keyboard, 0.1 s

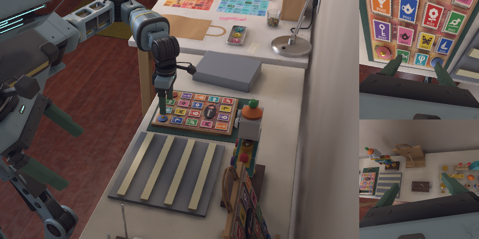R -188 500 541, 65 76 2, -3 5 -100, 110. L -52 907 1237, -1 100 -4, -22 -4 -97, 85. Base. Camera 951, -1 62 78, 100 1 0

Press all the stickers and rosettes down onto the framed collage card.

L> d2 f1 w11 i2 l1
